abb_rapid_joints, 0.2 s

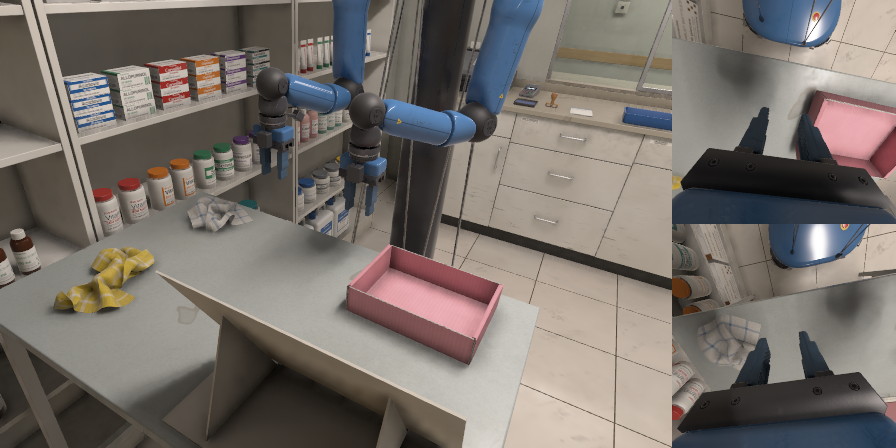R joints 7 -10 119 0 -109 -7, 365 -253 984, 0 0 -100, 1 100 0, 42. L joints -33 3 103 0 -107 33, 392 13 972, 0 0 -100, 0 100 0, 42. Torso joints 836. Base. Camera 1210 396 1439, -76 -41 -50, -50 87 4
T_ROB_R: MoveAbsJ [7.2,-9.8,119.3,-0.1,-109.3,-6.8], vmax, fine, tool0;
T_ROB_R: g_MoveTo 42.0;
T_ROB_L: MoveAbsJ [-32.9,3.1,103.5,0.0,-106.5,32.6], vmax, fine, tool0;
T_ROB_L: g_MoveTo 42.0;
Set_torso [836.4];
Set_base [0.0,0.0,0.0];

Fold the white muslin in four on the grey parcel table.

T_ROB_R: MoveAbsJ [7.3,-9.7,119.2,-0.1,-109.3,-6.9], vmax, fine, tool0;
T_ROB_L: MoveAbsJ [-32.9,3.2,103.4,0.0,-106.5,32.6], vmax, fine, tool0;
Set_base [11.8,-53.3,0.1];
